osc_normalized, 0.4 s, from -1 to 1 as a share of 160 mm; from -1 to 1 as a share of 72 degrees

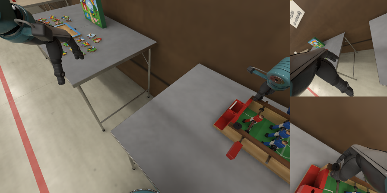R 574 -482 100, -1 -1 -100, 54 -84 0, 19, tips 17 23 124, 15 71 125, 7 43 69. L 448 245 318, -3 0 -100, -100 0 3, 96, tips 15 12 123, 21 -106 124, 4 -106 125. Base. Camera 160 6 556, 63 5 -77, 8 -100 0

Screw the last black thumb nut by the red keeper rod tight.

[0.000, 0.008, -0.003, 0.004, 0.000, 0.560, 0.59, -0.006, 0.002, 0.000, 0.000, 0.000, 0.000, 0.000, 0.001, 0.020, 0.000, 0.000, 0.000, 0.000, 0.000, 0.000, -1.00, 0.000, 0.000, 0.000, 0.000, 0.000, 0.000, 0.000, 0.000, 0.000, 0.000, 0.000, 0.000]
